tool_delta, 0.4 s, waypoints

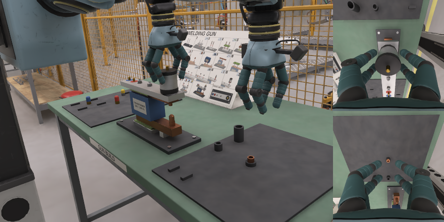R 188 216 615, 0 100 0, -82 0 -57, 27, tips 19 -22 131, 19 22 131, -19 22 131, -19 -22 131. L -12 184 812, 0 100 0, -83 0 -56, 47, tips 19 32 131, 19 -32 131, -19 -32 131, -19 32 131. Base. Camera 381, -3 33 94, 100 9 0

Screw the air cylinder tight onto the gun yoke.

R500500500500500500499i500500500m500500500r500500500 L500499499499500374501i500500500m500500500r500500500 B500500500
